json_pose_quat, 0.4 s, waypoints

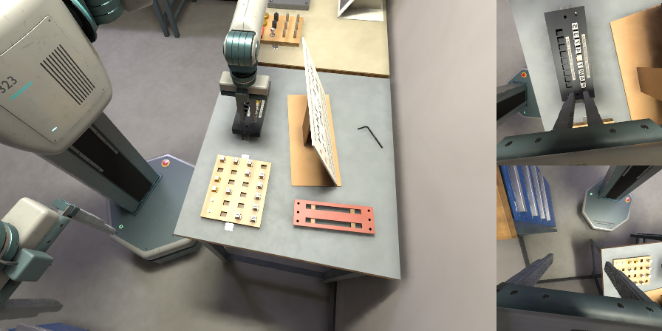R 393 -261 1074, 0 0 -100, 0 100 0, 128. L 441 278 873, 0 0 -100, 97 26 0, 22. Base. Camera 701 -162 1540, -24 38 -89, 89 44 -5
{"right": {"position": [0.393, -0.261, 1.074], "rotation": [0.001, 0.000, -1.000, 0.001], "gripper": 0.128}, "left": {"position": [0.441, 0.278, 0.873], "rotation": [0.000, -0.609, -0.793, -0.001], "gripper": 0.022}, "base": [0.000, 0.000, 0.000]}

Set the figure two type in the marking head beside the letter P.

{"right": {"rotation": [0.001, 0.000, -1.000, 0.000]}, "left": {"position": [0.464, 0.146, 0.864], "rotation": [-0.001, -0.609, -0.793, 0.001]}}
